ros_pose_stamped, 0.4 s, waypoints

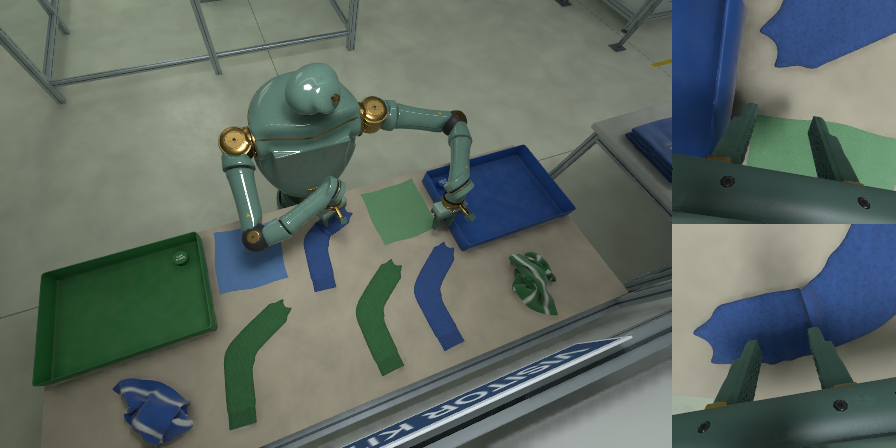R 335 14 55, -1 0 -100, 37 -93 0, 46. L 502 403 85, 17 0 -98, 0 -100 1, 50. Base. Camera 850 -190 1094, -42 19 -89, 33 94 4
right_pose: {position: {x: 0.3351, y: 0.0143, z: 0.0545}, orientation: {x: -0.982, y: -0.188, z: 0.003, w: 0.001}}
right_gripper: {position: 0.0458}
left_pose: {position: {x: 0.5021, y: 0.4027, z: 0.0851}, orientation: {x: 0.996, y: 0.001, z: 0.087, w: 0.002}}
left_gripper: {position: 0.0502}
base: {forward: 0.0000, left: 0.0000, turn_left: 0.000}

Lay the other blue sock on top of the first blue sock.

right_pose: {position: {x: 0.3963, y: -0.0889, z: 0.1532}, orientation: {x: -0.994, y: -0.107, z: 0.004, w: 0.002}}
left_pose: {position: {x: 0.5020, y: 0.4022, z: 0.0851}, orientation: {x: 0.996, y: 0.001, z: 0.087, w: 0.002}}
base: {forward: -0.0001, left: 0.0000, turn_left: 0.000}
